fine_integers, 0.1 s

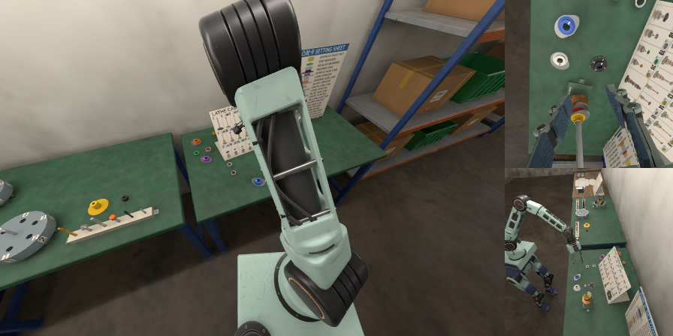R 586 55 280, 28 -25 -93, 65 76 -1, 56. Base. Camera -5 130 803, 62 -4 -78, -6 -100 0
58631,5514,27977,9616,26041,-1950,5643,0,0,0

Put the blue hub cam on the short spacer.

57296,7974,23985,11295,24898,-2543,5644,1,1,0
